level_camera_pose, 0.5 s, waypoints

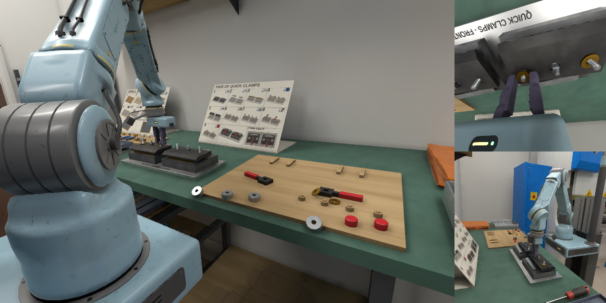R -260 184 837, 0 100 0, -83 0 56, 21. Base. Camera 267, -2 28 96, 100 6 0
R435546459500600500417500556021 B500500500

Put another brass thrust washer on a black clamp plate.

R435549459500600500417500556017
